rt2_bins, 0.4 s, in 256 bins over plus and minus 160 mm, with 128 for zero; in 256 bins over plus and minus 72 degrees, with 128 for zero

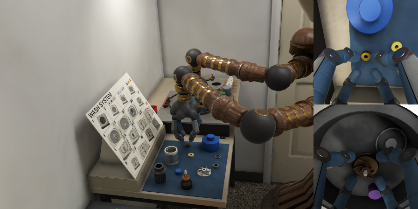R 637 -46 906, 0 0 -100, 12 99 0, 65, tips 0 -42 179, 42 0 179, 0 43 179, -42 0 179. L 659 237 920, 0 0 -100, -66 75 0, 36, tips 0 27 179, 28 0 179, 0 -28 178, -28 0 179. Camera 507 1494 1679, 19 -88 -43, -98 -17 -10

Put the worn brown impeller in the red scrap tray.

0 128 128 128 128 128 128 184 128 132 128 124 128 128 128 123 128 132 128 128 128 128 128 128 128 128 209 128 128 128 128 128 128 128 128 128 128 128 128
